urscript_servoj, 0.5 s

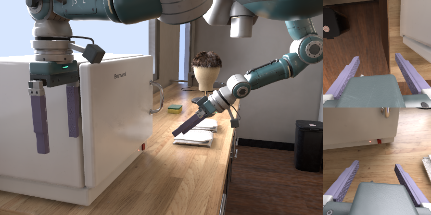R joints -32 5 -14 99 -25 -21 44, 271 -147 102, 74 7 -67, -9 -98 -20, 80. L joints 45 39 -41 66 53 -90 12, 393 309 212, 0 0 -100, 0 -100 0, 80. Torso joints 871. Camera 76 747 384, 27 -94 -22, -96 -28 1
servoj([-0.5541, 0.0956, -0.2416, 1.7312, -0.4434, -0.3682, 0.7645]) # right
rq_move(1) # right
servoj([0.7837, 0.6778, -0.7114, 1.1582, 0.9228, -1.5739, 0.2159]) # left
rq_move(0) # left
set_torso([0.871])

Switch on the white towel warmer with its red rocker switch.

halt
